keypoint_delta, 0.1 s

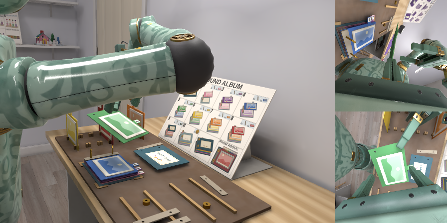R -115 189 773, -28 94 19, 57 0 82, 95. L -156 225 855, 16 24 -96, 29 -94 -19, 1. Camera 401, 1 25 97, 100 -5 0

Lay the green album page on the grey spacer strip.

R494526507500499498498500499 L500500500499504501501496500
